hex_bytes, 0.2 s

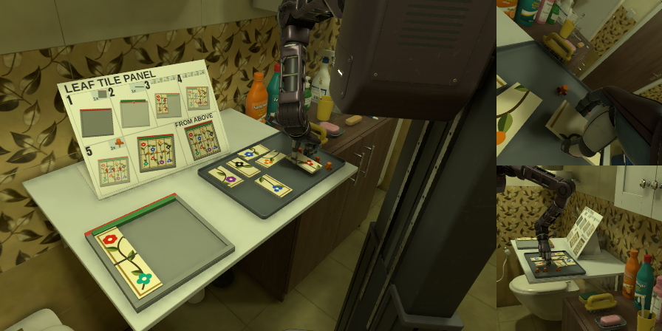R 189 537 869, 0 100 0, 71 0 70, 45, tips 13 10 104, 20 67 105, 6 68 105, -8 35 47, -18 35 43. Base. Camera 577, 3 55 83, 100 -5 0

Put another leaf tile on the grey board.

7E87087317EB7F59AF9EA800800800800800800800800800800800800800800800800800800
